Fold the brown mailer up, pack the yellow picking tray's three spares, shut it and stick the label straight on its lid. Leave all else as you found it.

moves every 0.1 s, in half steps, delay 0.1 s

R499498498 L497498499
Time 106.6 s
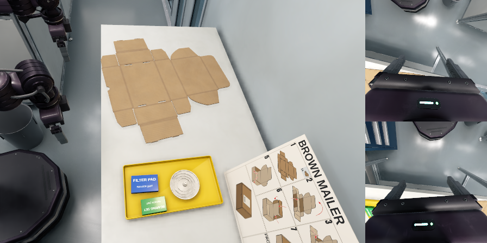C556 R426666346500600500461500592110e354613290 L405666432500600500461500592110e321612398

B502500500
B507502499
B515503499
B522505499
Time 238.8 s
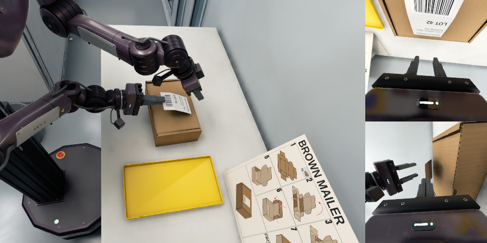C556 R505653371596517523483598496000e412611292 L535647378552585512477500597036e426608403

R485522497500498500500 L473530496497500511500
R487526498 L469536494498500513500
R495526498499500503500 L474534494498500513500e495502503
R499524498498500505500 L479534495498500513500e499500503
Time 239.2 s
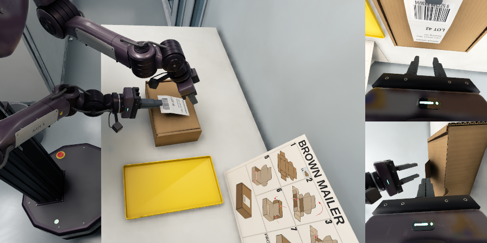C556 R503659370596518523482598496000e412611293 L529655376544589510477500597036e424608402

R500522500498500505500 L486532499496500514500e504498498
R498514501 L489532497496502514500e507498496
R498508501 L492530498498502513500e507498496
R497504499 L493524499e505498497
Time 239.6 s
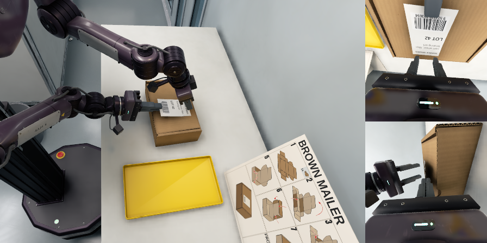C556 R503662370595521523480598495000e412612294 L527663376534594508478500597036e425608402

L497518499e502498499
L498516501e501500502
L498512501e502500504
L496508502
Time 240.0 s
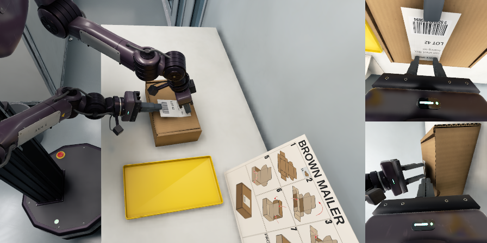C556 R503662370595521523480598495000e412611294 L527665376534594508478500597036e425608403

hold
hold
R498498501500500500514
hold
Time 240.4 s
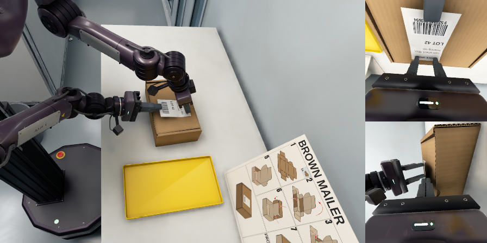C556 R503662370595521523480598495000e412611294 L527665376534594508478500597036e425608403

hold
hold
hold
hold
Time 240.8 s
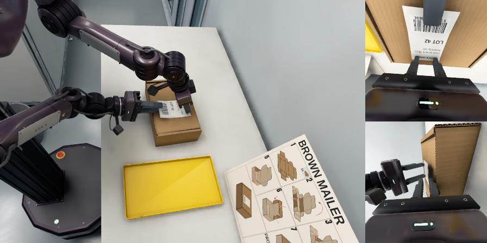C556 R503662370595521523480598495014e412611294 L527665376534594508478500597036e425608403

R490498498
R479494495
R464486492
R449478489
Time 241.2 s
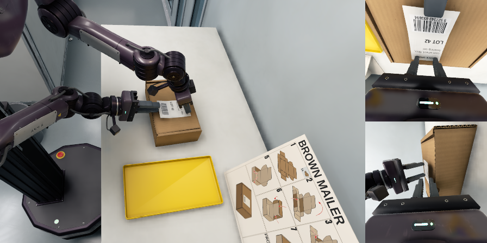C556 R499661369595521523480598495014e409611292 L527665376534594508478500597036e425608403

R445470473
R454460448
R470466448
R486484474
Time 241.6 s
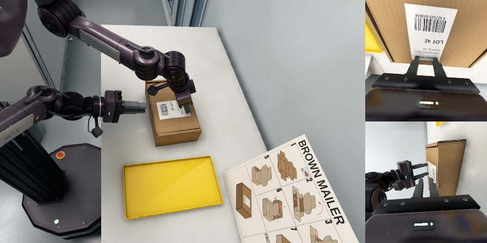C556 R489654360595521523479598495014e403607280 L527665376534594508478500597036e425608403

hold
hold
hold
hold
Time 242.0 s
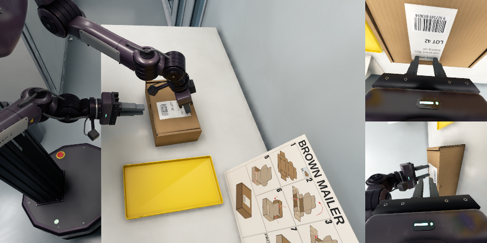C556 R489653360595521523480598495014e403607280 L527665376534594508478500597036e426608403

R510494472499500507540e512494467 L496496502
R522486443497500515540 L491484500
R525484432495500516540 L468478492
R521484432495500516540 L440482485
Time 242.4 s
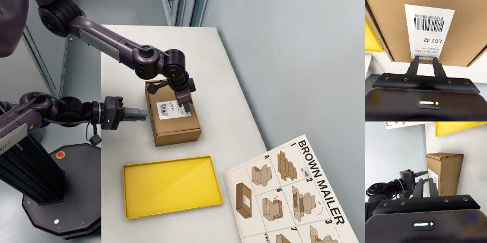C556 R493652350593530522471595493021e405604269 L524663375534594508478500598036e424609405

R519482433496500518540 L422494485
R521482437496500518535 L422506485
R523484438498500517500 L450516491
R523486440497500515500 L480518497
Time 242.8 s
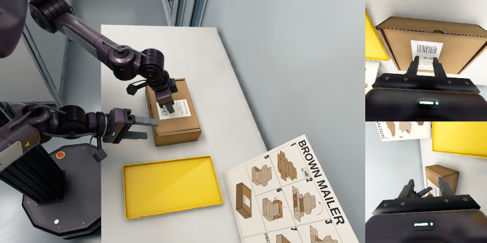C556 R498648335588543522458590490070e409596254 L509664372534594508478500598036e415611411

R514492463496500509500 L496516500
L498510501
R496498502500500500500 L496490502
L494470506499500498500
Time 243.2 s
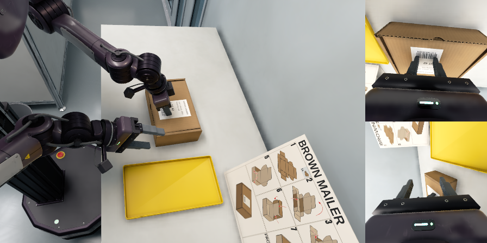C556 R500647330586547521454588489070e411592250 L509665371534594508478500597036e414611410

L484436517503498485500
L469416535506500472500
L456422562507500471500
L450438585506500474500
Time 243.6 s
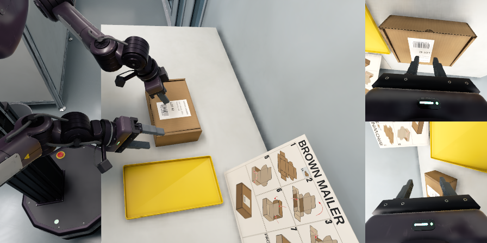C556 R500647330586547521454588489070e411592250 L503650379549587511477500597036e414608431

L452454601506500477500
L455464599504500482500
L472478562503500489500
L490492519
